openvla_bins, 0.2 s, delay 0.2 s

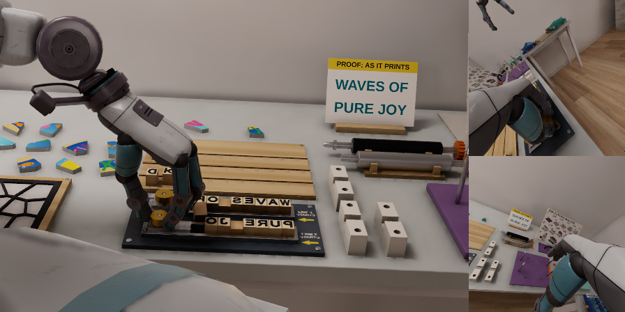R 375 -106 674, -5 89 45, 37 -40 84, 119, tips 21 -14 152, 30 130 154, 6 130 155. L -106 78 868, -3 89 46, -99 -10 13, 14, tips 22 -40 153, 34 -76 154, 8 -73 153. Camera 502, 5 -89 -45

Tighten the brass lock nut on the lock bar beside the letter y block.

128 128 128 128 128 128 255 128 128 128 128 128 128 128 128 128 128 128 128 128 128 128 38 128 130 128 128 126 128 128 127 128
